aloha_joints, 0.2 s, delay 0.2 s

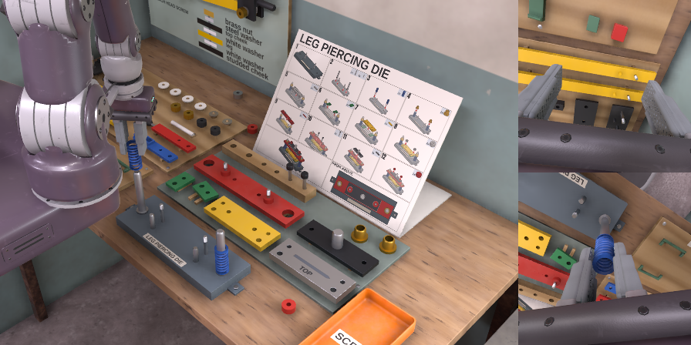R joints -40 11 42 111 0 16 0, 279 -3 178, -1 0 -100, -64 77 0, 24. L joints 43 45 18 80 0 37 -43, 398 504 162, 0 0 -100, 0 100 0, 94. Torso joints 814. Base. Camera -303 -929 934, 56 56 -61, 71 -71 0
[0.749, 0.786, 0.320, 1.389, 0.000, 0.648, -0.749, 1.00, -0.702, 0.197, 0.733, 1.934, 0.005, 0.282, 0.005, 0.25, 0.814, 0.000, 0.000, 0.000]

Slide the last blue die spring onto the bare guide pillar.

[0.749, 0.785, 0.320, 1.390, 0.000, 0.648, -0.749, 1.00, -0.705, 0.262, 0.769, 1.896, 0.006, 0.220, 0.007, 0.01, 0.814, 0.000, 0.000, 0.000]
